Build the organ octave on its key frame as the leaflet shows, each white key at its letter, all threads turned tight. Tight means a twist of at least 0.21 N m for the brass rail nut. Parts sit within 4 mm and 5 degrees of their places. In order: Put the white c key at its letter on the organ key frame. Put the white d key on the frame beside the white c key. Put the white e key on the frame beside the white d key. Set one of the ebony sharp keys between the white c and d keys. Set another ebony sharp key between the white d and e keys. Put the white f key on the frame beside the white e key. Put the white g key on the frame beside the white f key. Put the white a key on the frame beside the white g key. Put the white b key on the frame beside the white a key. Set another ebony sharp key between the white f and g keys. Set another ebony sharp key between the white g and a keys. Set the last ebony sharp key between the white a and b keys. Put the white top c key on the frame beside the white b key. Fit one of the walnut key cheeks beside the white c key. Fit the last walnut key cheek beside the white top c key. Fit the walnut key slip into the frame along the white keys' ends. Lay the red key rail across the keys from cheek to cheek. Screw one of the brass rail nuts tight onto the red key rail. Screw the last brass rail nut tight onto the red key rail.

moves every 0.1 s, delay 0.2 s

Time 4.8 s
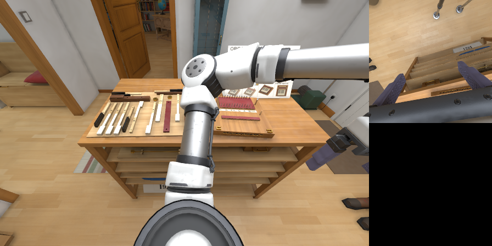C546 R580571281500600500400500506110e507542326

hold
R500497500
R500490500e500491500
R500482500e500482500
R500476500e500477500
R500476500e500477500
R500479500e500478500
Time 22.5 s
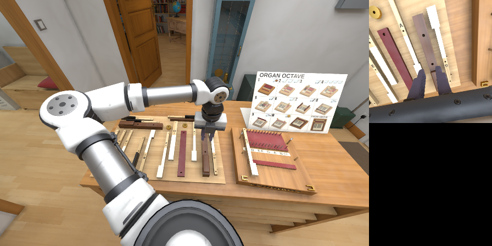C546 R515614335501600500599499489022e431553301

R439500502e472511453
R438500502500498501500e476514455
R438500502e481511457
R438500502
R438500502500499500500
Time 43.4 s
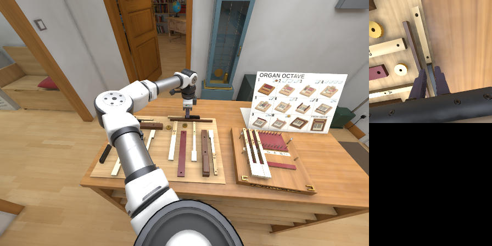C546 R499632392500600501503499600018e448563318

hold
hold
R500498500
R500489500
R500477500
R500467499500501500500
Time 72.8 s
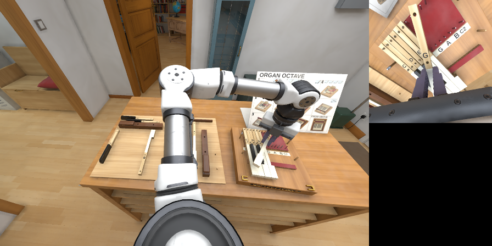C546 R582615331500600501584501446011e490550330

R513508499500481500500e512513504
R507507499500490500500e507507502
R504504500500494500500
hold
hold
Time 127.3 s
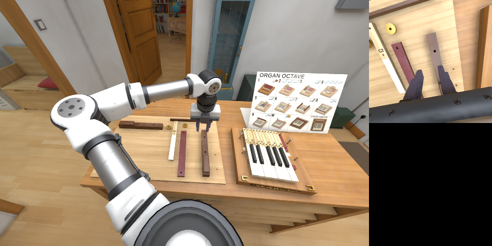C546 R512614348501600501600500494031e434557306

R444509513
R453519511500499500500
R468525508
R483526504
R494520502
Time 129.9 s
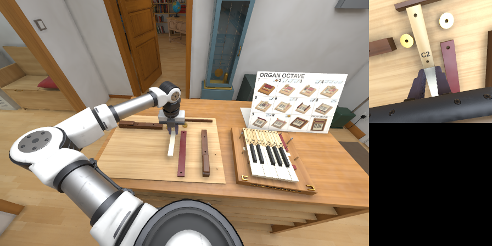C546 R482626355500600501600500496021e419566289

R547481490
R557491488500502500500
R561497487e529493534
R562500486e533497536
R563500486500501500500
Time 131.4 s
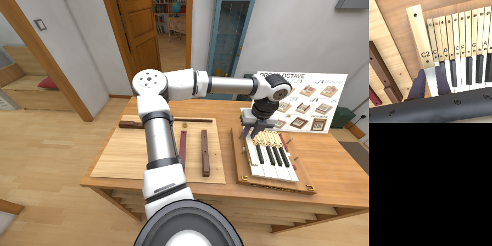C546 R566613337500600500599500490021e476552328

R561502486500502499500
R558503487500502499500
R547505490
R531507494
R517507497
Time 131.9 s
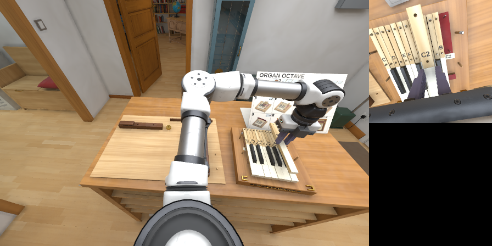C546 R598614329500600500599500487021e507554331

R508505499
R505503499500501500500
hold
hold
hold
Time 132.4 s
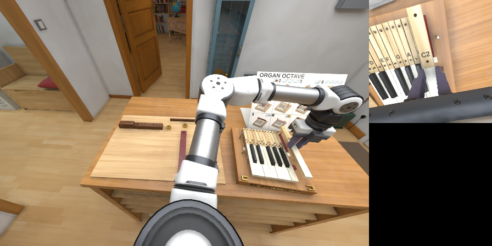C546 R608617327500600500599500486021e517556329

R500506500
R500512499500499500500
R500513499
R500510499
R500508499
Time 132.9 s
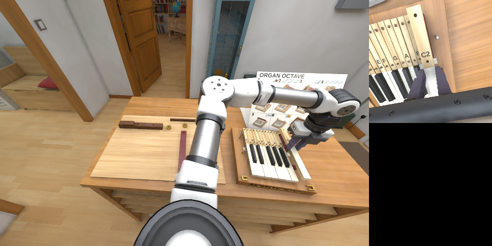C546 R608620327500600500599500487021e518558330

R500508500
R500508500
R500507500
R499504500
R499502500
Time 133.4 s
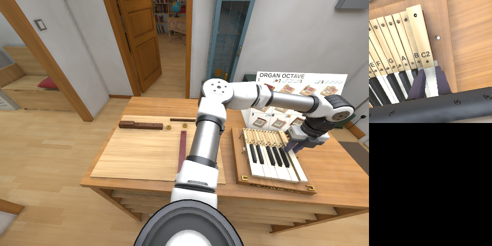C546 R608625327500600500599500487021e518560330

hold
R500500500500500500500
R500500500500500500510
R500500500500500500507
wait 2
R500498500
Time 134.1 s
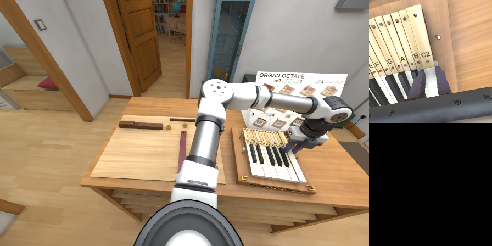C546 R608626327500600500599500486025e518560330

R500489500
R498479501500500500509
R490474503
R479476505
R462484508500499500500
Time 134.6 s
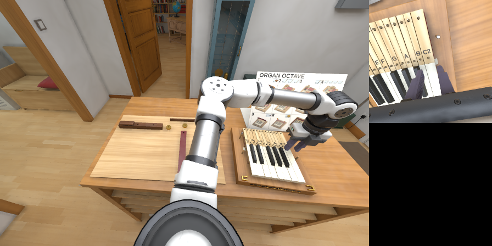C546 R607620327501600500599500486028e517558330

R449493511500498500500
R442498514
R440499514500499500500
R439500513500498500500e440501495
R439500513
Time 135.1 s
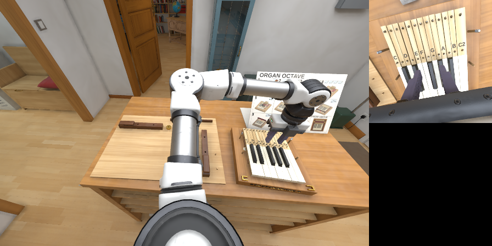C546 R584614332501600501599499488037e497553331

R439501514499498501500
R439500514
R439500513500498501500
R439500513
R441502513500498500500
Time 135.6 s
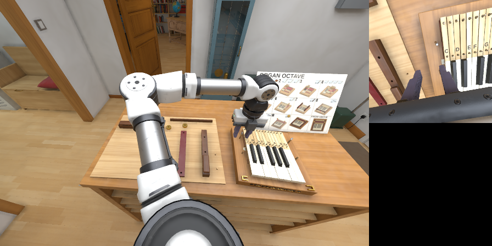C546 R553614339501600501600499491037e466553325

R444506513
R452515511e465513478
R462523509500499501500e474516484
R477526505
R489523502
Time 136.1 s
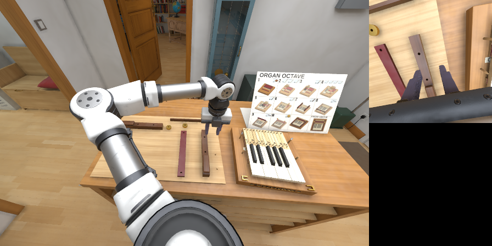C546 R524618346501600501600499494037e441556312

R497514501
hold
R500501500
hold
hold
hold
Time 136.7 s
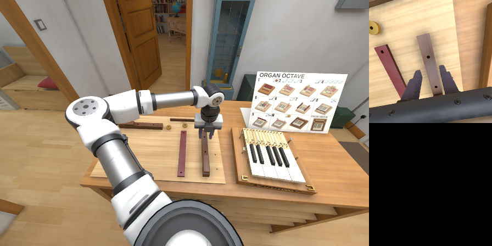C546 R520626347500600501600500495037e437561310

R500508500
R500515499
R501519499
R501517500500500500463
R500510500
hold
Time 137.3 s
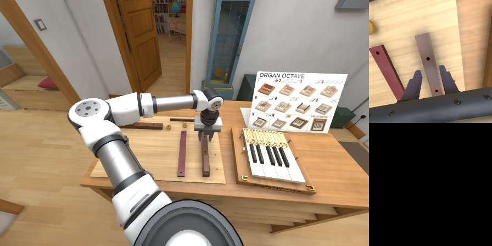C546 R520631346500600501600500495037e437563310

R500500500
hold
hold
R500498500
R500489500
R500477500
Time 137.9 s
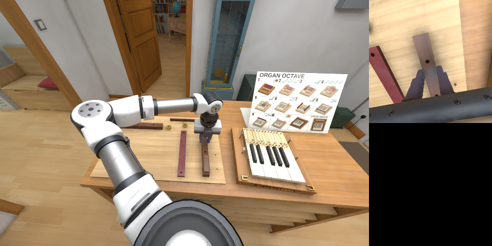C546 R520634347500600501600500495027e437564311

R501468500
R503463500
R513462499
R526465498499502500500
R542476497499503500500
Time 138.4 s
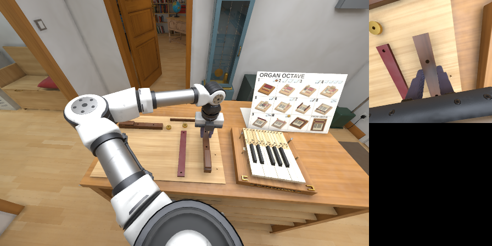C546 R520622346500600501600500495027e437559309

R554487497500504500500
R559496496500504500500e548498529
R556500496500504500500
R541504497500503500500
R526505498
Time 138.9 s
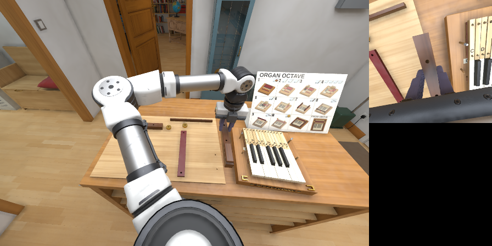C546 R542611345500600501599500490027e455552320

R514504499500501499500
R508502499
hold
hold
hold
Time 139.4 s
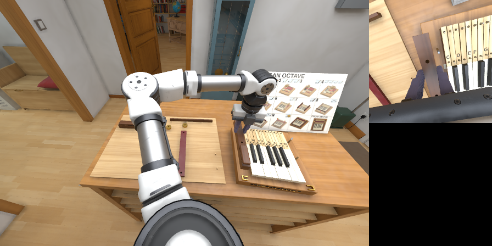C546 R556613344500600501599500486027e467553326

R506500500
R512502499
R515503499
R513503500
R508503500
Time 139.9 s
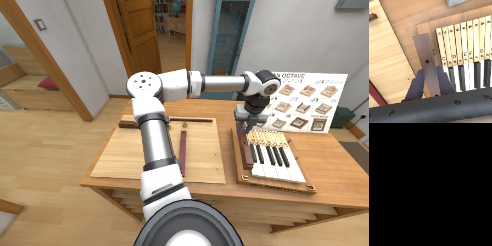C546 R559613344500600501599500486027e469553326

R503503500
R501505499
R500507499
R500510500
R500510500
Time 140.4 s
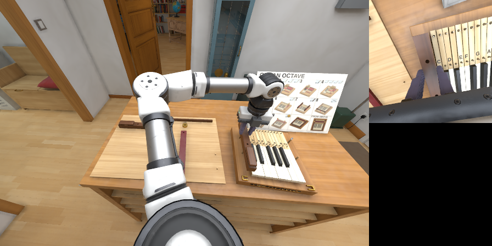C546 R562615344501600501599500486027e473554328

R500507499
hold
hold
hold
R500503501
R500507500
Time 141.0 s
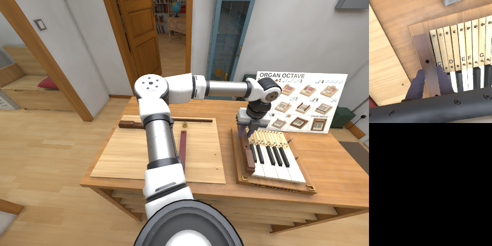C546 R562619344500600501599500486027e473556328

R500510500
R500511500
R500510500
R500508500
R500505500
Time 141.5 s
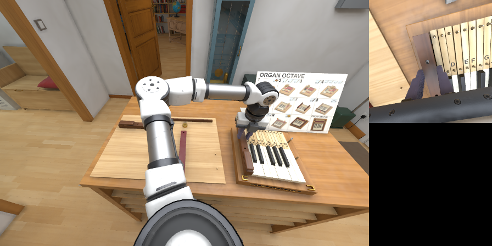C546 R562623344500600501599500486027e473557329

hold
hold
R500500500
hold
hold
R500500500500500500510
R500500500500500500507
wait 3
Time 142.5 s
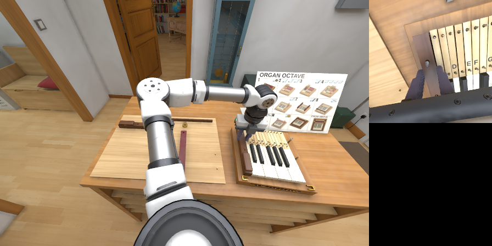C546 R562625344500600501599500486027e473559329

hold
R500494500
R500484500
R494476501500502500503
R484474504500506500500
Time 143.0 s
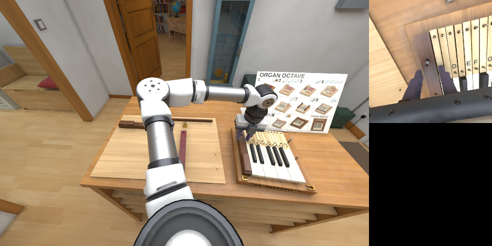C546 R562625344500600501599500486034e473558329

R469479508500511500500
R454488512500516500500
R444496515500520500500e453509482
R440500516500522501500e452512479
R439500516500523501500e454512476
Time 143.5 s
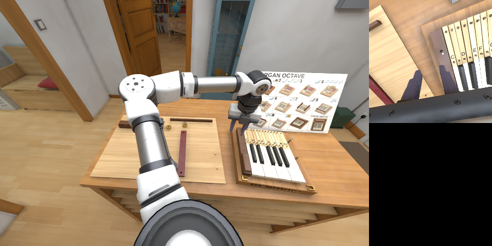C546 R550614347501600501596500472037e462554324

R439500516500523501500
R439500516500522500500
R439500516500522500500
R439500517500523501500
R439500517500523501500
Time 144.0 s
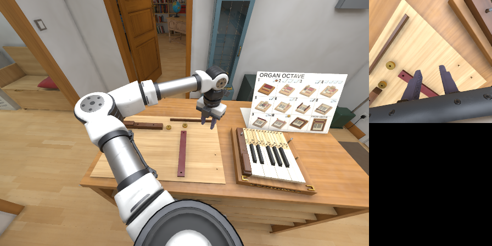C546 R519614355501600501577500436037e439561311

R439500516500523501500
R438500516500523501500
R439500517500523501500
R439500517500523501500
R440501516500522501500
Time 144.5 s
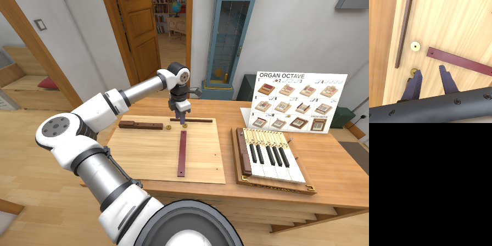C546 R487614363500600501545501411037e425566297

R440503516500522501500
R446510514500520500500
R455519512500517500500
R469525509500512501500
R483526505500507501500
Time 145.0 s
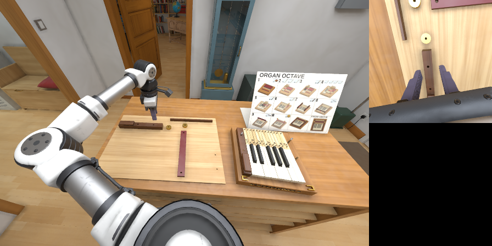C546 R458615371500600501511501401037e419569289

R494520502
R499510500
hold
hold
hold
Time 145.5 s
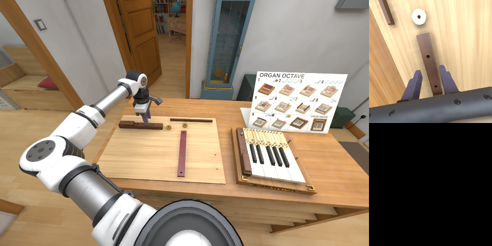C546 R447626374500600500496500400037e418575288

hold
R500508500
R500516500
R500520500
R500517500500500500463e499513499
R500511500
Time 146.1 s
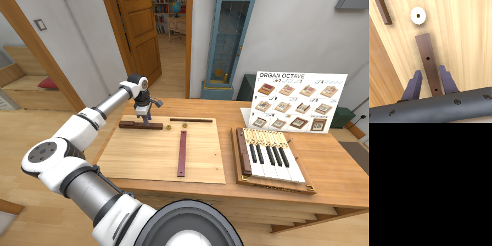C546 R447630374500600500496500400037e418576288

hold
hold
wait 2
R500498500
R500489500
R500478500
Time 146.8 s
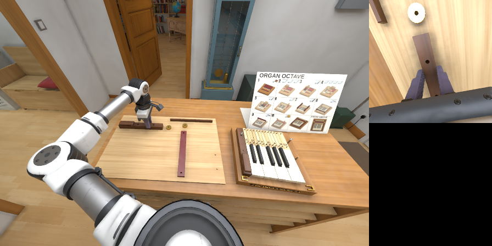C546 R447634374500600500496500400027e417580288

R500468500
R503463499
R512462497500497500500
R523465495500494500500
R538475491500490500500
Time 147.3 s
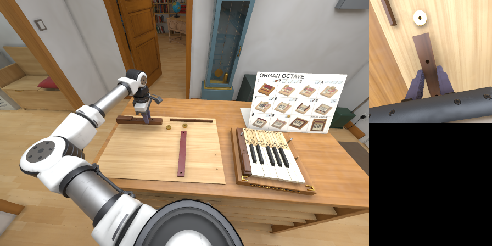C546 R447623374500600501496501400027e418574288

R551486488500487500500
R559494487500485500500
R561498487500484500500
R562500486500484500500
R562500485500484500500
